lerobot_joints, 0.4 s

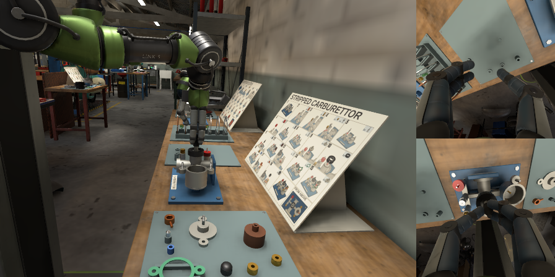R joints -30 0 92 31 -76 116, 410 21 134, -1 -9 -100, 2 -100 9, 4, tips 0 -10 144, 12 11 146, -12 12 146. L joints 5 -8 104 20 -113 51, 397 238 145, 15 18 -97, -62 -75 -23, 40, tips 0 29 146, 12 -28 146, -12 -28 146. Torso joints 826. Base. Camera 388 -641 331, 8 96 -28, 100 -7 6
{"right_j1.pos": -29.9, "right_j2.pos": 0.3, "right_j3.pos": 92.0, "right_j4.pos": 31.4, "right_j5.pos": -76.5, "right_j6.pos": 115.9, "right_grip.pos": 3, "right_thumb_x.pos": 0.0, "right_thumb_y.pos": -9.6, "right_thumb_z.pos": 144.4, "right_index_x.pos": 11.5, "right_index_y.pos": 11.4, "right_index_z.pos": 146.2, "right_middle_x.pos": -11.5, "right_middle_y.pos": 11.5, "right_middle_z.pos": 146.2, "left_j1.pos": 5.2, "left_j2.pos": -8.4, "left_j3.pos": 103.8, "left_j4.pos": 20.1, "left_j5.pos": -113.1, "left_j6.pos": 50.6, "left_grip.pos": 32, "left_thumb_x.pos": 0.0, "left_thumb_y.pos": 29.2, "left_thumb_z.pos": 145.7, "left_index_x.pos": 11.5, "left_index_y.pos": -27.7, "left_index_z.pos": 146.5, "left_middle_x.pos": -11.5, "left_middle_y.pos": -28.0, "left_middle_z.pos": 146.5, "t1.pos": 825.6, "forward.pos": 0.0, "left.pos": 0.0, "turn_left.pos": 0.0}

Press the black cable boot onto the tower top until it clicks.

{"right_j1.pos": -29.9, "right_j2.pos": 0.4, "right_j3.pos": 91.6, "right_j4.pos": 31.4, "right_j5.pos": -76.1, "right_j6.pos": 115.7, "right_grip.pos": 0, "right_thumb_x.pos": 0.0, "right_thumb_y.pos": 6.4, "right_thumb_z.pos": 136.4, "right_index_x.pos": 11.5, "right_index_y.pos": -5.6, "right_index_z.pos": 138.2, "right_middle_x.pos": -11.5, "right_middle_y.pos": -5.3, "right_middle_z.pos": 138.4, "left_j1.pos": 5.2, "left_j2.pos": -8.4, "left_j3.pos": 103.8, "left_j4.pos": 20.1, "left_j5.pos": -113.1, "left_j6.pos": 50.6, "left_grip.pos": 32, "left_thumb_x.pos": 0.0, "left_thumb_y.pos": 29.5, "left_thumb_z.pos": 145.8, "left_index_x.pos": 11.5, "left_index_y.pos": -27.3, "left_index_z.pos": 146.3, "left_middle_x.pos": -11.5, "left_middle_y.pos": -28.2, "left_middle_z.pos": 146.5, "t1.pos": 825.6, "forward.pos": 0.0, "left.pos": -0.1, "turn_left.pos": 0.0}
